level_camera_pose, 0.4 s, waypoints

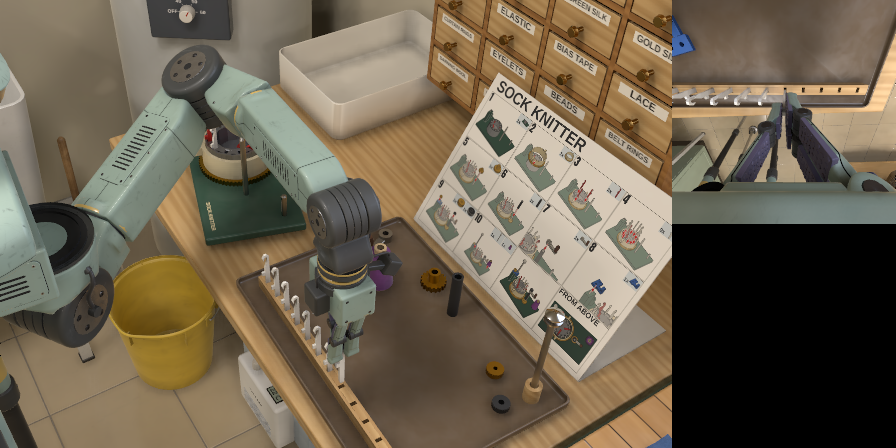R 20 897 721, 0 100 0, 49 0 -87, 3. Base. Camera 1016, 1 68 73, 100 -2 0
R505724430500600500549500413003 B500500500

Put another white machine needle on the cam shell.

R502706435500600500552500415000
